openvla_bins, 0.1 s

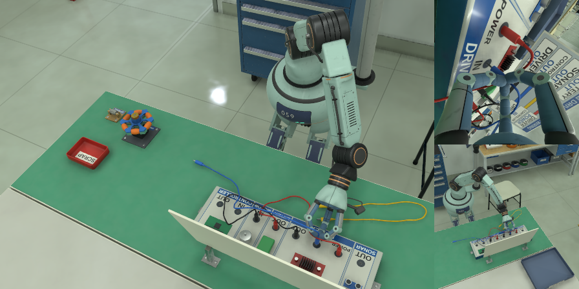R 283 259 1202, -38 92 -8, -32 -21 -92, 1, tips 0 -9 131, 8 0 135, -8 0 135. Base. Camera 1191, -9 -65 -75

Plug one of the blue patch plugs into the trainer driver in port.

128 129 128 128 128 128 38 128 128 128 128 128 128 128 128 128 128 128 128
